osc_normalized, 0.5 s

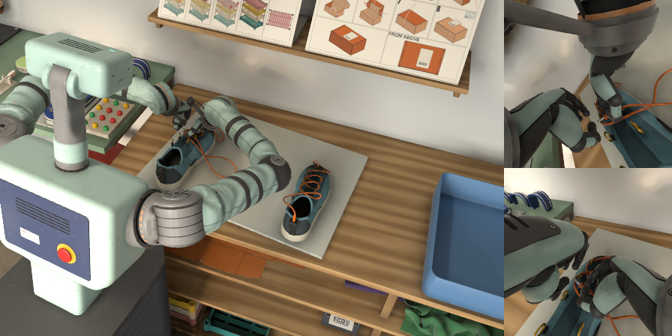R 574 28 93, -37 57 -73, 92 12 -38, 0, tips 15 31 90, 16 45 92, 6 37 55. L 577 54 118, 5 8 -100, -100 1 -5, 6, tips 14 -27 91, 15 -53 92, 6 -37 62. Base. Camera -445 -618 1123, 66 28 -70, 43 -90 5

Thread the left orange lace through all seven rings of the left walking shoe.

[0.001, 0.106, 0.077, 0.000, 0.000, 0.000, 1.00, 0.003, 0.019, -0.019, 0.005, -0.013, -0.019, 0.000, 0.001, -0.008, -0.002, 0.192, 0.128, 0.000, 0.000, 0.000, 0.86, 0.000, 0.000, 0.000, 0.000, 0.000, 0.000, 0.000, 0.000, 0.000, 0.000, 0.000, 0.000]
